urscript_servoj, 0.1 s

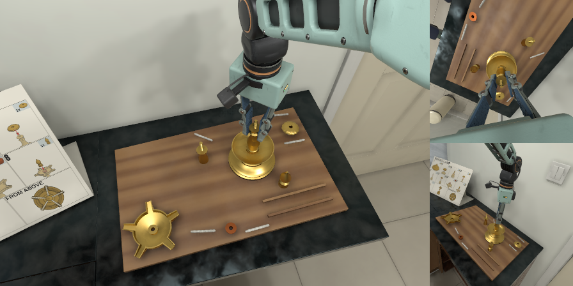R joints 13 32 19 91 -12 59 50, 563 4 147, 1 0 -100, 64 77 0, 24. Torso joints 337. Base. Camera 206 119 657, 55 -4 -83, -14 -99 -5
servoj([0.2302, 0.5655, 0.3359, 1.5823, -0.2141, 1.0237, 0.8669])
rq_move(211)
set_torso([0.337])
set_base([0.000, 0.000, 0.0000])

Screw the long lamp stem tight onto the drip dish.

servoj([0.1421, 0.5570, 0.2109, 1.5776, -0.1294, 1.0153, 1.3193])
rq_move(235)
set_base([0.000, 0.000, 0.0001])
